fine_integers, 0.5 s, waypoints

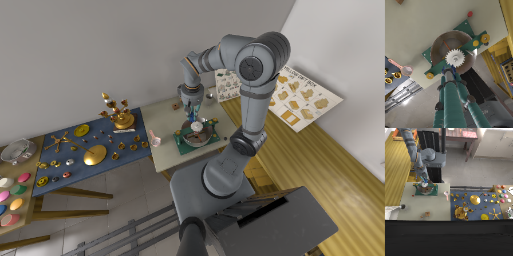R 402 -16 257, 0 1 -100, 13 -99 -1, 24. Base. Head -22 58. Camera 4 143 822, 49 -20 -85, -37 -93 0
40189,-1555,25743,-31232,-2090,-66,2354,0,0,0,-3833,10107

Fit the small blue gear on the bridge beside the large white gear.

40538,-10683,28354,-31271,-2850,-68,1503,-1,22,0,-3812,10080
